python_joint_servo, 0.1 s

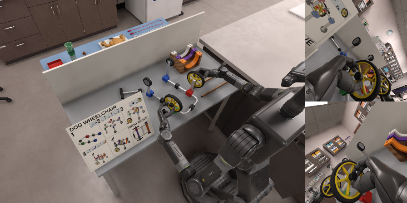R joints 36 19 -21 52 124 -66 -15, 553 -101 158, -27 96 -1, 95 27 13, 19, tips 13 29 124, 24 65 125, 6 62 124, -10 41 57, -22 42 52. L joints -5 30 4 102 105 -36 21, 461 224 162, 27 -96 0, -96 -27 9, 37, tips 15 -21 124, 24 -73 126, 6 -72 126, -10 -40 66, -21 -39 59. Torso joints 390. Base. Camera -41 749 1179, 47 -36 -81, -57 -82 3
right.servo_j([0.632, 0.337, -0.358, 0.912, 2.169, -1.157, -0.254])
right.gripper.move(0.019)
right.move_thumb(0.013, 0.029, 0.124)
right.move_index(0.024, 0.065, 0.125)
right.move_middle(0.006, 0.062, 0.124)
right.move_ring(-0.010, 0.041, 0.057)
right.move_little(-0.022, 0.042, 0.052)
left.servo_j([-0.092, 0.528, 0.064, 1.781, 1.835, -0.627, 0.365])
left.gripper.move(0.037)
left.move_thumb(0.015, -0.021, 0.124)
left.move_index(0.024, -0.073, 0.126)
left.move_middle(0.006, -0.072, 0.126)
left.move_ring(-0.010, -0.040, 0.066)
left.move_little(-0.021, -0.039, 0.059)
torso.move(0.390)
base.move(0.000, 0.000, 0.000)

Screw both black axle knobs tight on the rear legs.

right.servo_j([0.633, 0.335, -0.355, 0.910, 2.171, -1.161, -0.265])
right.gripper.move(0.005)
right.move_thumb(0.018, 0.044, 0.120)
right.move_index(0.022, 0.058, 0.123)
right.move_middle(0.006, 0.056, 0.122)
right.move_ring(-0.011, 0.042, 0.056)
right.move_little(-0.022, 0.042, 0.051)
left.servo_j([-0.093, 0.528, 0.064, 1.782, 1.835, -0.627, 0.365])
left.move_thumb(0.016, -0.020, 0.125)
left.move_index(0.024, -0.072, 0.126)
left.move_ring(-0.010, -0.040, 0.065)
